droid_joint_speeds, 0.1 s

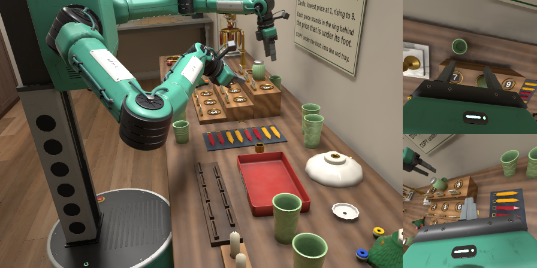R joints 52 58 -66 133 27 -53 77, 561 -157 948, 74 42 -52, 25 -90 -36, 0. L joints 89 24 -90 67 -97 81 -136, 765 149 937, 17 -1 -99, -1 -100 1, 70. Torso joints 599. Base. Camera 304 -1229 1313, 9 89 -46, 99 -14 -6

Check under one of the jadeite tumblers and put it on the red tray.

[0.00, 0.00, 0.00, 0.00, 0.00, 0.00, 0.00, 1.00, -0.25, -0.11, -0.04, -0.58, -0.04, -0.29, -0.44, 0.36, 0.000, 0.000, 0.000, 0.00]
